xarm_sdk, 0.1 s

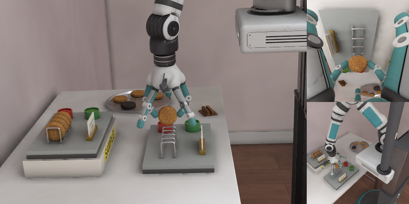R 370 268 125, 1 -7 -100, 62 -78 6, 158, tips 0 -119 127, 110 -36 131, 21 28 148, -69 94 130, -33 -10 147. Base. Camera 235 1607 617, 12 -94 -32, -99 -11 -6
arm.set_servo_cartesian([370.0, 267.7, 125.0, 176.6, 2.2, 38.6])
arm.set_gripper_position(850)
arm.move_thumb(0.0, -119.1, 127.0)
arm.move_index(109.6, -35.7, 130.6)
arm.move_middle(20.6, 28.4, 147.6)
arm.move_ring(-68.5, 94.1, 129.9)
arm.move_little(-32.7, -10.2, 147.4)
base.move(0.0, 0.0, 0.0)

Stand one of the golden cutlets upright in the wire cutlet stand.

arm.set_servo_cartesian([368.0, 304.8, 119.9, 176.6, 2.3, 38.6])
arm.move_thumb(0.0, -118.8, 127.6)
arm.move_index(111.2, -36.3, 129.1)
arm.move_middle(16.4, 24.7, 145.9)
arm.move_ring(-68.4, 94.0, 129.9)
arm.move_little(-27.7, -7.3, 145.6)
base.move(0.0, -0.1, 0.0)
